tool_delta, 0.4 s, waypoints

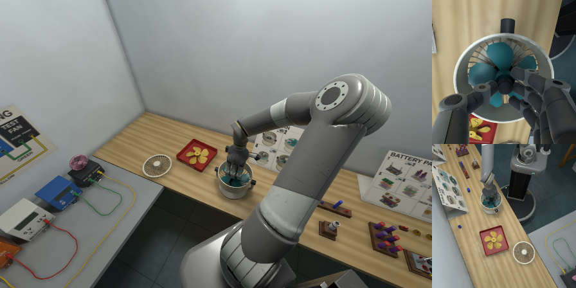R 103 735 517, -2 100 -5, -39 -5 -92, 25, tips 0 -23 175, 30 20 177, 0 26 178, -30 21 177. Base. Head -27 46. Camera 891, 0 72 70, 100 0 0

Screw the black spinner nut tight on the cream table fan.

R501502501500496583484t500508497i500496499m500493498r500496499 B500500500
